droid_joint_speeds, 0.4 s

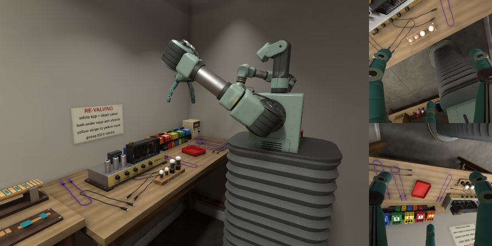R joints 13 111 11 113 -86 106 104, 334 -405 375, 17 24 -96, 32 90 29, 142, tips 0 -82 147, 71 41 147, -71 41 147. L joints 126 16 -93 84 -100 125 -64, 450 40 424, 0 0 -100, 0 -100 0, 142, tips 0 82 147, 71 -41 147, -71 -41 147. Torso joints 421. Base. Camera -69 898 482, 51 -84 -17, -85 -52 1

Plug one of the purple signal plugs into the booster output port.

[0.74, -0.33, -0.88, 0.08, 0.07, -0.24, -0.02, 0.00, 0.000, 0.000, 0.000, 0.000, 0.000, 0.000, 0.000, 0.000, 0.000, 0.00, 0.00, 0.00, 0.00, 0.00, 0.00, 0.00, 0.00, 0.000, 0.000, 0.000, 0.000, 0.000, 0.000, 0.000, 0.000, 0.000, 0.002, 0.000, 0.000, 0.000]
